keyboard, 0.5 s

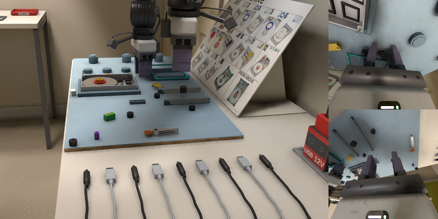R 45 211 750, 0 100 0, -2 0 -100, 41. L -55 320 1029, 0 100 0, -35 0 94, 31. Base. Camera 347, 1 40 92, 100 -3 0

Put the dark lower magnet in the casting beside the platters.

L> f2 x31
